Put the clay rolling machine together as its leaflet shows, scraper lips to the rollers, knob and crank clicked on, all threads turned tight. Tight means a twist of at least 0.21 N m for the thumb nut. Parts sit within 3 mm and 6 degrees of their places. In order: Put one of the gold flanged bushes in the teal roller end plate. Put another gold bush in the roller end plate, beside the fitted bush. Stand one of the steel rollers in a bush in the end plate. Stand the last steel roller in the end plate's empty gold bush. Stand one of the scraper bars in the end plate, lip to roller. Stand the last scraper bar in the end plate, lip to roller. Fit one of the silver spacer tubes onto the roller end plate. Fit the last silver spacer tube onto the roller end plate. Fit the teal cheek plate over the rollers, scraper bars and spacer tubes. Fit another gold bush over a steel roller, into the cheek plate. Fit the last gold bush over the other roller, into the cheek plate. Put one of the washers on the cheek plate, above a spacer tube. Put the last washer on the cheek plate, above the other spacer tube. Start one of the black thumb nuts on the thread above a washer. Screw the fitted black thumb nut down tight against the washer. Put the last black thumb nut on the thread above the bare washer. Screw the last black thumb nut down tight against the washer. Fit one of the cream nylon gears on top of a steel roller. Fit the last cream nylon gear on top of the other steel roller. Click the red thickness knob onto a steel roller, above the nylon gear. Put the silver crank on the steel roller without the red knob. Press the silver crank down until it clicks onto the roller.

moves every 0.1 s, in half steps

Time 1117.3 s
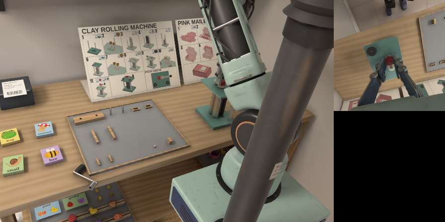C534 R563623492501600499410501456023e522520421

R500492500
R500492500
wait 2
R500496500
R500500500
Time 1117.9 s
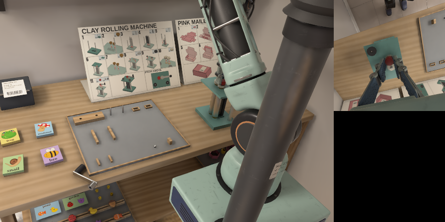C534 R563623492501600500410501456023e522520421

hold
R500502500
hold
hold
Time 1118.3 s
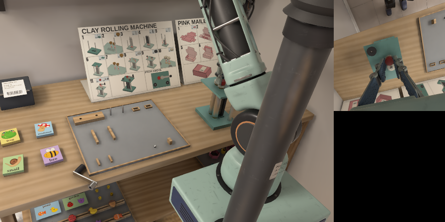C534 R563623492501600500410501456023e522520421

hold
R500500500500500500510
R500500500500500500508
hold
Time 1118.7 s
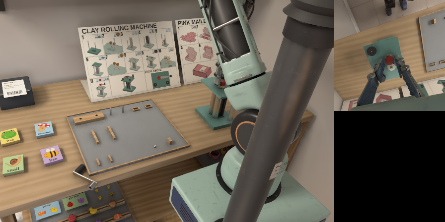C534 R563623492501600500410501456031e522520421

hold
hold
hold
R500476500
R494454497501498501494
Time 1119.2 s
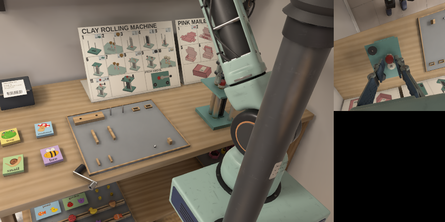C534 R563620492501600500410501456032e522520420

R478458482503486503500
R460476466507474505500
R437492450510464507500
R420500435512456510500
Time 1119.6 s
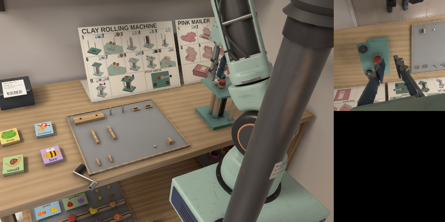C534 R552615484496600506422501438026e524511408

R415508432511452512500
R415514432509452513500
R415518435508452514500
R413518436506452516500
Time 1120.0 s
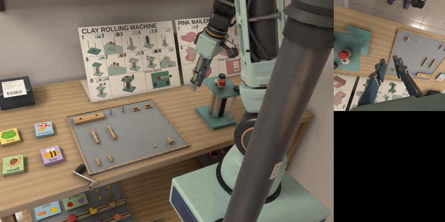C534 R533618469483598510449500414026e534501391

R415520437506452516500
R416522439505452517500
R413524439502452517500
R414524440502452517500
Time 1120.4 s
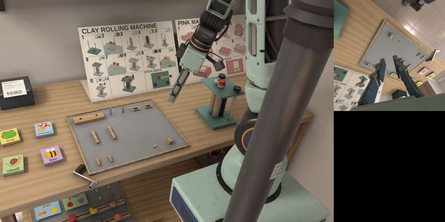C534 R514624456469595505484499401026e540499387

R412526440499452517500
R413528442498452518500e461514520
R410530441496452520500e451518526
R409532440495452518500
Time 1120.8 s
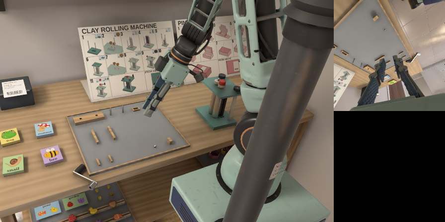C534 R495630443458590490520498402026e533501390

R410532441494452517500
R412534443494452517500
R409536443491452517500
R409540443490452515500
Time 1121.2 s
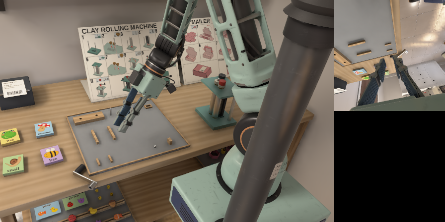C534 R475638430456584469555497416026e521508398

R409544443488452514500
R410548441488452514500e422568537
R413554442487452512500
R419558445485454511500
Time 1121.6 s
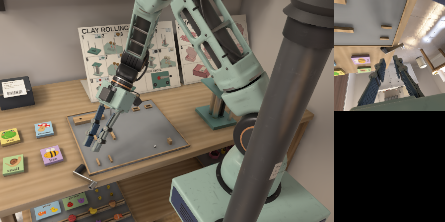C534 R456649417465577446582496442026e504522406

R439560458487462509500
R463556475490470507500
R483534488493484504500
R494514497
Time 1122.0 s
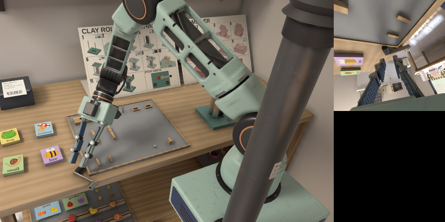C534 R449658412474571435591496459025e494537412

hold
hold
hold
R500516500
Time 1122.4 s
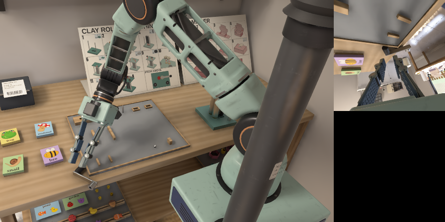C534 R449658412473571435591496459026e494537412

R500532503
R499530501
R500518500
R500510500
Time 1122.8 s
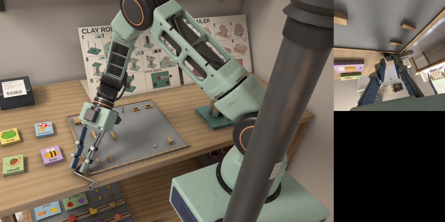C534 R449664412474571435591496459026e492541414

R500510503
hold
R500502500
R500500500501500501475
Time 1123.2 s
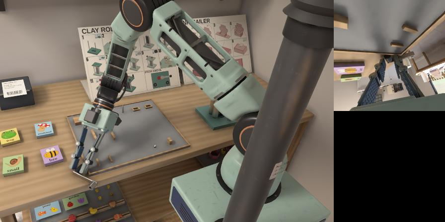C534 R449665413473571435591496459026e492542415

hold
hold
hold
hold
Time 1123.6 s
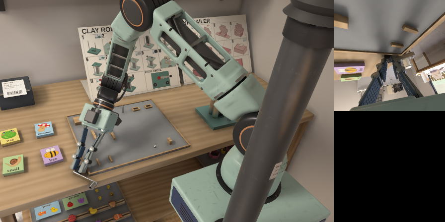C534 R449665413473571435591497459017e492542415

hold
hold
hold
R501472501501502499500e502478482
R507444505504504496500e514452468
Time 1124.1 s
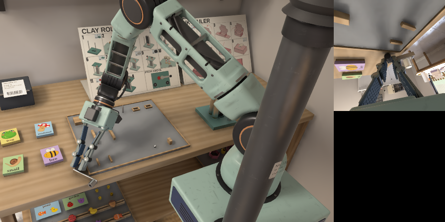C534 R449661413473572437590497457017e493540413

R525430521514506492500
R542430543522510488500
R556434557527512485500
R564444563528514483500
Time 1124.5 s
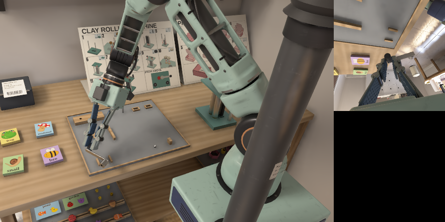C534 R458647423475584453586497449017e501524404

R570450569528514483500
R570454572526514481500
R570456572526514481500e528466463
R571458573525514480500
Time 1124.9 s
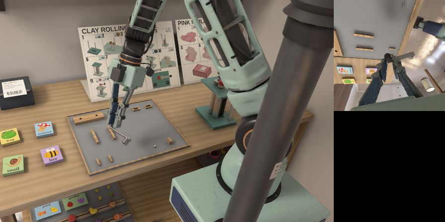C534 R473636438482594473580498440017e510513395

R574460573525514480500
R574462573525514480500
R574464573525514477500
R574464573524514475500
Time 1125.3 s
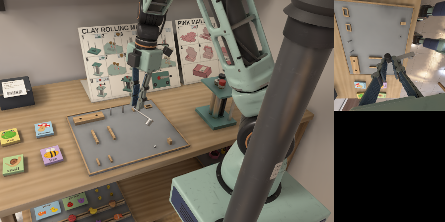C534 R490628453495599492572498431017e515509390

R574466576524514475500e492500483
R574466576524514475500
R572468575524514475500
R572470575522514474500
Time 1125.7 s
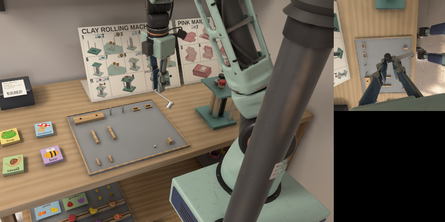C534 R505620469511599508564499423017e514509388

R575470575521514472500
R574470576521514472500
R576472576521514472500
R576474576521514472500
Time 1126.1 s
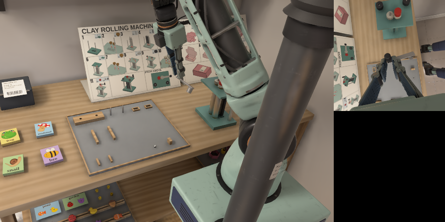C534 R522614486532593520555499417017e507514390

R572476575518514472500
R572478575518514472500e448556535
R574480576517514471500e449562542
R571484573517514471500e459564547
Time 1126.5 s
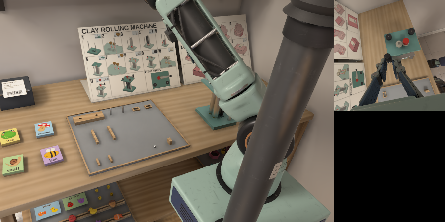C534 R537609501552581526546499411017e497524398

R567494569515512472500
R556504557512510478500
R535520535508506485500
R518530516505504490500
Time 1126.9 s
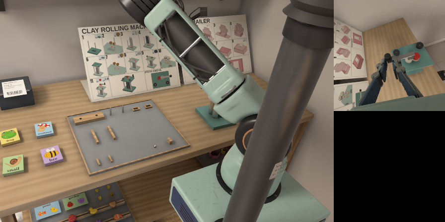C534 R548611512565571527539499408017e492537408

R505522506
hold
hold
hold
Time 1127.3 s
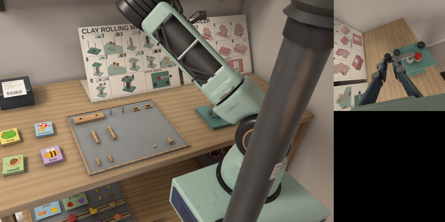C534 R548613512566570527539499408017e491539409

R499502499
hold
R500500500
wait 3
R500502500
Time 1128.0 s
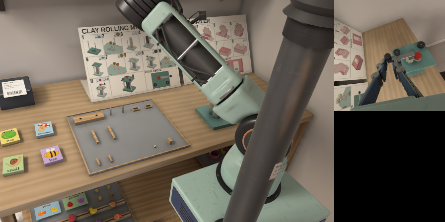C534 R548613512566570527539499408017e491539409

R500504500
R500506500
R500508500
R500508500
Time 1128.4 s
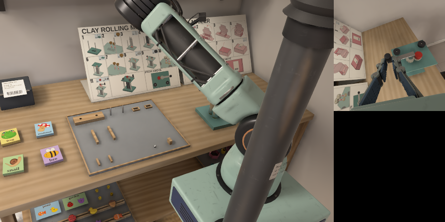C534 R548615512566570527539499408017e490540410

R500508500
R500508500
R500508500
R500508500
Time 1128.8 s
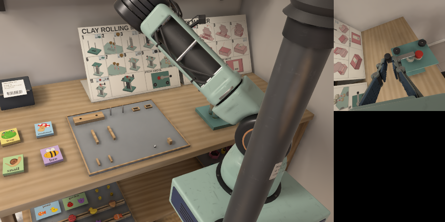C534 R548616512566570527539499408017e490541410

R500506500
R500504500
hold
hold
hold
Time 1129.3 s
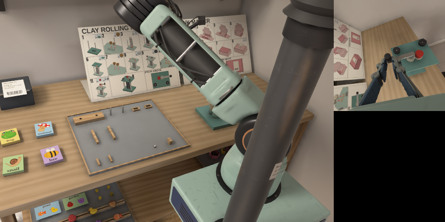C534 R548617512566570527539499408017e490542410

R500500500500500500513
hold
hold
hold
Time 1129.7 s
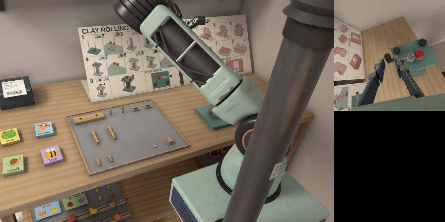C534 R548617512566570527539499408030e490542410

hold
hold
R492476497
R485454492500498503496
R485448490498488507500
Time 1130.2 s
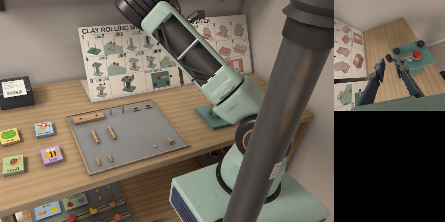C534 R546611511565571528541500409026e490539408

R495456488494474511500
R509470486489458518500
R521482481484444523500
R526492481481440523500
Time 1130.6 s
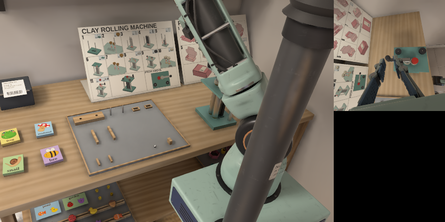C534 R548605508542582539569499428026e505518400

R526498481478438520500
R523500484475438517500
R525500485474438516500
R523502487471438513500
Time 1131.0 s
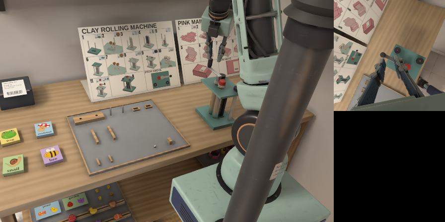C534 R554606504514593535594499466026e534504400

R520504487471436510500
R519510485470436506500
R519516485469438502500
R516520485470436497500
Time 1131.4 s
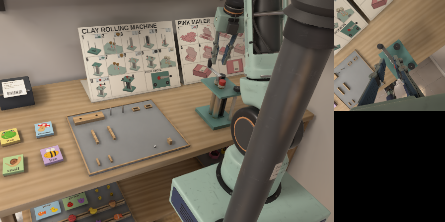C534 R558608501498599515599500512026e544505409

R516524485473440495500
R512530486478452494500
R503534492485468495500
R499522496492484497500
